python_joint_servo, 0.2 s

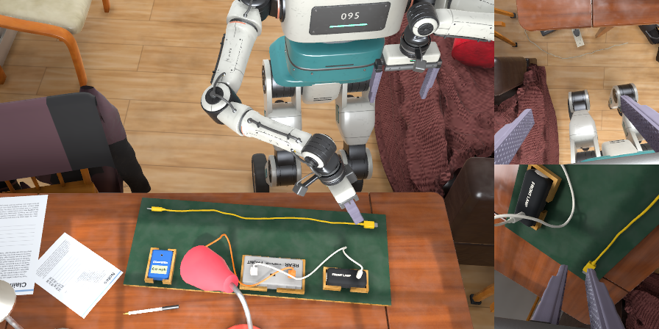R joints 72 24 -65 78 79 -78 124, 581 -35 868, 16 42 -89, -95 -20 -26, 27. L joints 105 38 -77 128 -67 99 -87, 300 120 986, 0 0 -100, 0 -100 0, 128. Torso joints 295. Base. Camera 1251 -366 2113, -56 5 -83, 9 100 0
right.servo_j([1.259, 0.412, -1.131, 1.357, 1.381, -1.366, 2.158])
right.gripper.move(0.027)
left.servo_j([1.826, 0.659, -1.352, 2.228, -1.176, 1.734, -1.516])
left.gripper.move(0.128)
torso.move(0.295)
base.move(0.000, 0.000, 0.000)

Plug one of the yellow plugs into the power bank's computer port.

right.servo_j([1.148, 0.488, -1.041, 1.418, 1.467, -1.289, 2.285])
